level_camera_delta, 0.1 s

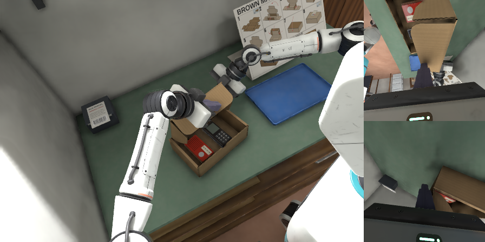R -34 763 588, -69 67 -28, 61 32 -73, 0. L 12 611 473, 48 72 49, -64 -9 77, 0. Base. Camera 833, -12 81 57, 99 15 0

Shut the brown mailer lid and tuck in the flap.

R502500497500500500500 L512525484504500504501
